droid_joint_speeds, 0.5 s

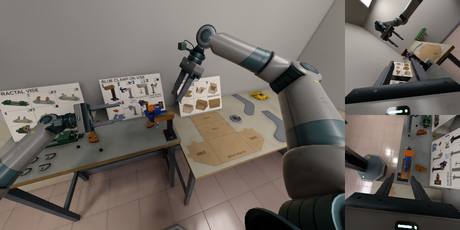R joints 99 48 -78 97 115 -87 -37, 604 -191 1197, 0 44 -90, 100 1 0, 58. L joints 49 43 -44 93 -40 56 -116, 631 94 1140, 2 -100 0, -71 -1 -71, 60. Torso joints 751. Base. Camera 136 -26 1486, 73 -23 -64, -30 -96 0

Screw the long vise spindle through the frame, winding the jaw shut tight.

[0.01, 0.01, 0.00, 0.01, 0.00, -0.01, 0.01, 0.52, 0.00, 0.01, 0.01, 0.00, 0.00, 0.01, 0.00, 0.53, 0.000, 0.000, 0.000, 0.000]
